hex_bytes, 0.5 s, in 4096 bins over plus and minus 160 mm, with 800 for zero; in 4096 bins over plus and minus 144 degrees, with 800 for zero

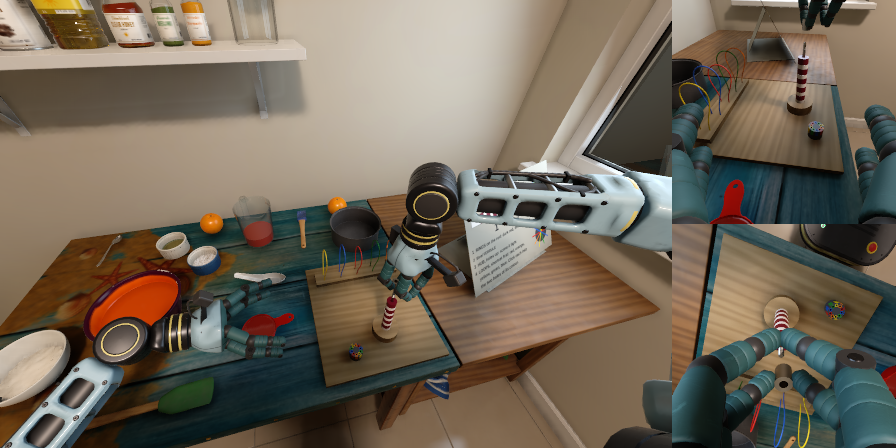R 132 414 296, -1 100 0, -83 -1 -55, 0, tips 19 -8 131, 19 4 131, -19 13 132, -19 -14 131. L -128 451 258, 90 26 35, 36 0 -93, 112, tips 19 66 131, 19 -66 131, -19 -66 131, -19 66 131. Base. Camera 1388, 0 65 76, 100 0 0

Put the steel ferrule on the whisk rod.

7FE7F586F800800800FFF800800800800800800800800800800800800800800800800800800000800800800800800800800800800800800800800800800
